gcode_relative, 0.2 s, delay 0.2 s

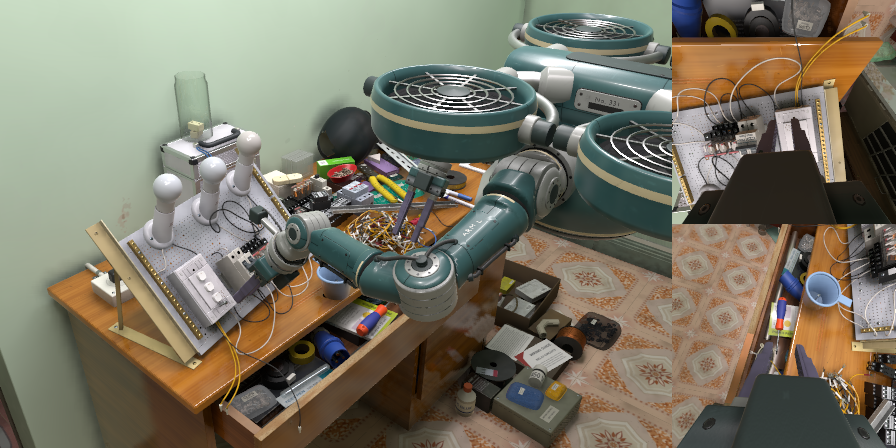R 315 69 211, 3 52 -85, 98 16 13, 32. L 403 449 223, 62 10 -78, -11 99 4, 20. Camera -317 1025 909, 56 -65 -51, -75 -66 0

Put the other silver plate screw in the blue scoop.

T2 G91 G1 X0.2 Y4.7 Z0.0 A-0.4 B-2.7 C1.1 S20.0
